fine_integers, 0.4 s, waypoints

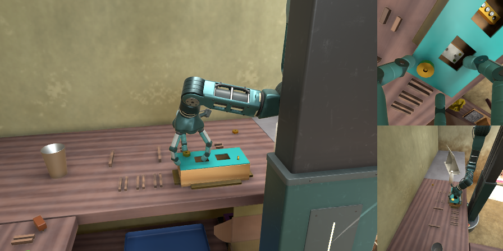R 196 264 80, 0 1 -100, -99 -15 0, 82, tips 0 -51 152, 42 24 153, -42 24 153. Base. Camera -622 358 534, 91 -11 -39, -13 -99 -3
19561,26428,8006,-23765,20445,80,8155,0,-5118,15243,4162,2403,15265,-4155,2399,15279,0,0,0

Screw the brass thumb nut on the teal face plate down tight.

19683,26425,7942,-23747,20473,42,7985,0,-4797,15242,4194,2413,15268,-4186,2409,15283,4,-1,3
